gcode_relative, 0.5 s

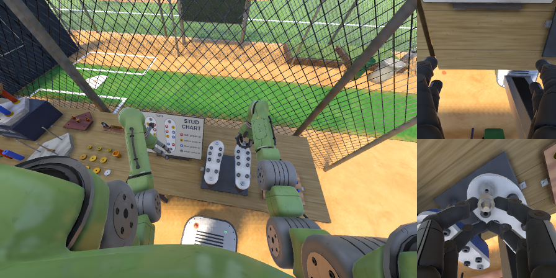R 570 -110 223, -12 7 -99, -49 -87 0, 18, tips 18 -17 146, 18 17 146, -18 7 144, -18 -7 144. L 397 352 286, 0 0 -100, 0 -100 0, 126, tips 18 74 147, 18 -74 147, -18 -74 147, -18 74 147. Base. Camera 104 14 915, 56 10 -83, 18 -98 0

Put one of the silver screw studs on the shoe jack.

T1 G91 G1 X-0.7 Y-0.7 Z-7.6 A0.0 B0.0 C0.0 S2.4
T1 M100 (ring) 0.0 0.5 -1.0
